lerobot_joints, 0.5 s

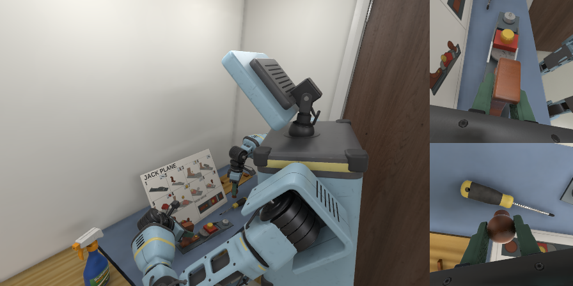R joints 68 75 -82 132 -111 79 -128, 294 -329 95, -1 0 -100, -10 100 0, 36. L joints 51 26 -58 88 -85 76 -74, 378 18 68, -35 -69 -64, -89 45 0, 22. Torso joints 508. Base. Camera 20 701 760, 34 -87 -36, -92 -38 6
{"right_j1.pos": 68.1, "right_j2.pos": 75.5, "right_j3.pos": -81.6, "right_j4.pos": 131.6, "right_j5.pos": -110.9, "right_j6.pos": 78.8, "right_j7.pos": -128.0, "right_grip.pos": 33, "left_j1.pos": 51.0, "left_j2.pos": 26.1, "left_j3.pos": -57.6, "left_j4.pos": 88.2, "left_j5.pos": -85.2, "left_j6.pos": 75.7, "left_j7.pos": -73.7, "left_grip.pos": 20, "t1.pos": 507.5, "forward.pos": 0.0, "left.pos": 0.0, "turn_left.pos": 0.0}

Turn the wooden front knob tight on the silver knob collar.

{"right_j1.pos": 68.6, "right_j2.pos": 54.5, "right_j3.pos": -83.9, "right_j4.pos": 134.5, "right_j5.pos": -116.4, "right_j6.pos": 88.6, "right_j7.pos": -119.9, "right_grip.pos": 25, "left_j1.pos": 51.0, "left_j2.pos": 26.2, "left_j3.pos": -57.6, "left_j4.pos": 88.4, "left_j5.pos": -85.0, "left_j6.pos": 75.6, "left_j7.pos": -73.6, "left_grip.pos": 15, "t1.pos": 508.0, "forward.pos": 0.0, "left.pos": 0.0, "turn_left.pos": 0.0}
